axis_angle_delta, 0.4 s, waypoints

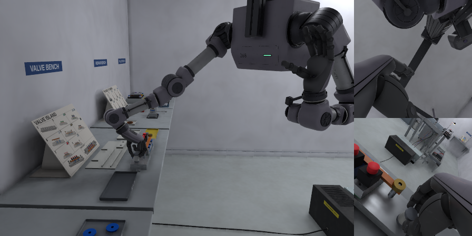R 448 -377 74, 0 0 -100, -90 44 0, 22, tips 15 28 124, 22 65 125, 5 64 125, -11 40 66, -27 38 59. L 244 277 573, 76 -17 62, 61 -13 -78, 96, tips 15 12 123, 26 -105 124, 5 -106 125, -16 -106 122, -40 -102 103. Base. Camera 916 700 545, -53 -81 -24, -84 55 1

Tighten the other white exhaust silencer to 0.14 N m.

right position: -0.1 0.0 -0.1; rotation: -0.01 -0.02 -1.00 26.5; gripper: 1.9; thumb: 0.0 0.1 0.0; index: 0.0 -0.1 0.0; middle: 0.0 -0.6 0.0; ring: 0.0 0.0 0.0; little: 0.0 0.0 0.0
left position: 0.0 0.0 0.0; rotation: 0.24 0.97 0.05 0.5; thumb: 0.0 0.0 0.0; index: 0.0 0.0 0.0; middle: 0.0 0.0 0.0
base: 0.0 0.1 0.0
